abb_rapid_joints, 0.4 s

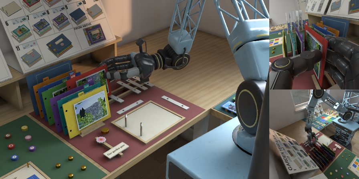R joints 24 47 4 117 80 86 -63, 649 71 116, 22 97 -7, 96 -23 -18, 0, tips 0 5 168, 30 25 177, 0 25 177, -30 25 177. Torso joints 360. Camera -335 735 747, 68 -54 -50, -62 -78 0
MoveAbsJ [23.9,47.0,3.9,117.1,80.1,85.6,-63.4], vmax, fine, tool0;
g_MoveTo 0.0;
Set_thumb [0.0,4.6,168.1];
Set_index [30.3,24.8,176.9];
Set_middle [0.0,25.1,177.0];
Set_ring [-30.3,25.5,177.1];
Set_torso [360.3];

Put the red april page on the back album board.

MoveAbsJ [26.0,48.7,-4.0,110.4,74.2,93.5,-56.5], vmax, fine, tool0;
Set_thumb [0.0,14.2,163.4];
Set_index [30.3,10.2,171.2];
Set_middle [0.0,10.5,171.4];
Set_ring [-30.3,11.1,171.6];
